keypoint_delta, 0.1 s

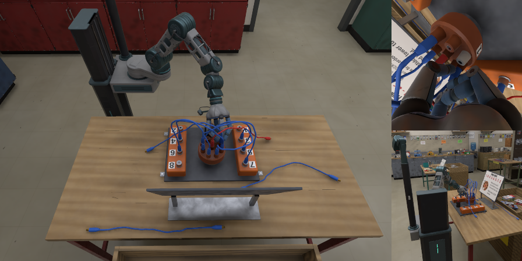R 119 838 621, 14 65 -75, 97 5 22, 13, tips 0 -17 157, -15 0 130, 0 16 157, 23 0 97. Base. Camera 990, 0 78 62, 100 0 0

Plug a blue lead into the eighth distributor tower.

R499499500486500498515501504t500488499i498500498m500506500r501500502 B500500500
